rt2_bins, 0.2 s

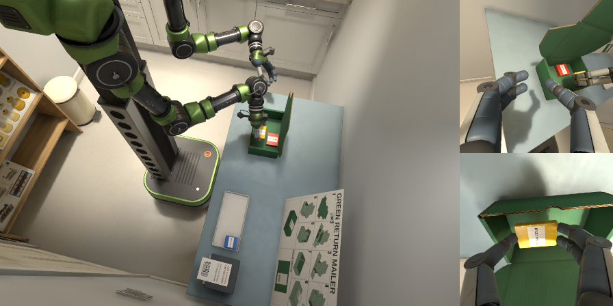R 481 -7 986, 23 0 -97, -3 100 -1, 61, tips 0 -38 145, 12 39 146, -12 39 147. L 479 229 1050, 63 -49 -60, -35 -87 35, 26, tips 0 22 146, 12 -21 147, -12 -21 147. Base. Camera 476 -634 2105, -8 40 -91, 97 22 1

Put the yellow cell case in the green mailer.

0 130 128 108 127 136 127 162 128 128 128 128 128 128 128 128 128 128 128 128 128 128 128 202 128 128 128 128 128 128 128 128 128 128 128 128
